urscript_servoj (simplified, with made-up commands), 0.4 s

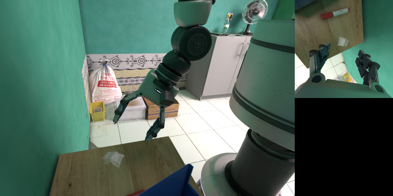R joints -62 66 121 0 -35 -71, 243 403 692, 22 42 -88, 68 59 44, 90. Torso joints 53. Camera -50 585 968, 70 -53 -48, -58 -81 5
servoj([-1.0847, 1.1495, 2.1125, -0.0025, -0.6098, -1.2377])
rq_move(63)
set_torso([0.053])

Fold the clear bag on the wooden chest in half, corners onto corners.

halt
